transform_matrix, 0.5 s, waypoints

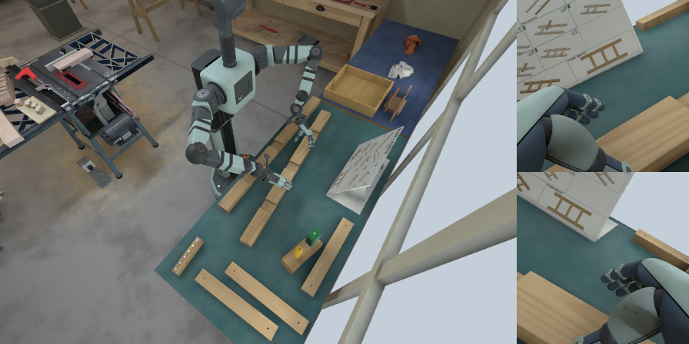R 510 -194 78, -1 45 -89, 100 8 3, 80, tips 13 -7 104, 18 86 105, 3 86 106, -10 87 102. L 473 76 84, 7 -45 -89, -100 -9 -3, 80, tips 13 7 104, 18 -86 105, 3 -86 105, -10 -86 102. Base. Camera 818 -791 1206, -33 42 -84, 81 59 -2
right matrix: -0.080 0.997 -0.009 0.510 0.888 0.075 0.453 -0.194 0.453 0.028 -0.891 0.078; gripper: 0.080; thumb: 0.013 -0.007 0.104; index: 0.018 0.086 0.105; middle: 0.003 0.086 0.106; ring: -0.010 0.087 0.102
left matrix: 0.070 -0.995 0.070 0.473 -0.889 -0.094 -0.449 0.076 0.453 -0.031 -0.891 0.084; gripper: 0.080; thumb: 0.013 0.007 0.104; index: 0.018 -0.086 0.105; middle: 0.003 -0.086 0.105; ring: -0.010 -0.086 0.102
base: 0.000 0.000 0.000

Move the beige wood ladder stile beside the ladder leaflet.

right matrix: -0.080 0.997 -0.010 0.505 0.888 0.076 0.453 -0.199 0.452 0.028 -0.891 0.022; gripper: 0.081; middle: 0.003 0.087 0.105; ring: -0.011 0.087 0.102
left matrix: 0.085 -0.993 0.078 0.482 -0.886 -0.111 -0.449 0.076 0.455 -0.031 -0.890 0.022; ring: -0.011 -0.086 0.102
